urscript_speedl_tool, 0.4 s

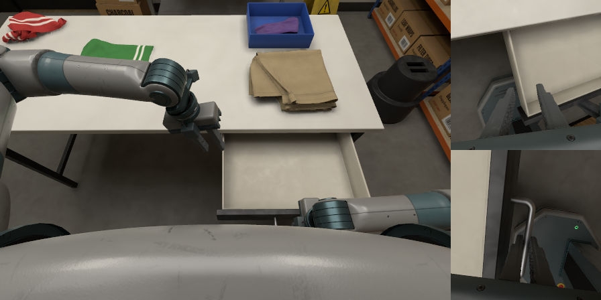R 237 748 87, 0 100 2, 1 2 -100, 12. L -36 550 292, 31 95 -2, 95 -31 -6, 39. Base. Head 0 63. Camera 1460, 0 89 45, 100 0 0

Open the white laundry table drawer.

speedl(in_tool([0.000, 0.024, 0.000, 0.00, 0.00, 0.00]), a=5) # right
rq_move(238) # right
speedl(in_tool([0.000, 0.000, 0.000, 0.00, 0.00, 0.00]), a=5) # left
rq_move(176) # left
set_base([0.000, 0.000, 0.000])
set_head([0.00, 0.00])
